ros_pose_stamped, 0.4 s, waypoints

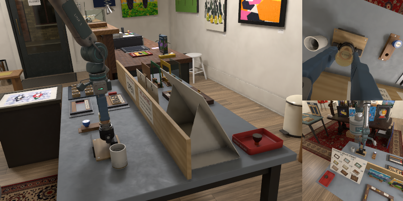R 588 -22 144, 0 0 -100, 55 84 0, 41. Base. Camera -1 -817 559, 69 63 -36, 65 -76 -7
pose: {position: {x: 0.5876, y: -0.0216, z: 0.1444}, orientation: {x: 0.285, y: 0.958, z: 0.001, w: 0.002}}
gripper: {position: 0.0411}
base: {forward: 0.0000, left: 0.0000, turn_left: 0.000}

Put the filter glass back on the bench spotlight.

pose: {position: {x: 0.5877, y: -0.0224, z: 0.1337}, orientation: {x: 0.284, y: 0.959, z: 0.001, w: 0.002}}
gripper: {position: 0.0334}
base: {forward: 0.0002, left: 0.0004, turn_left: 0.000}
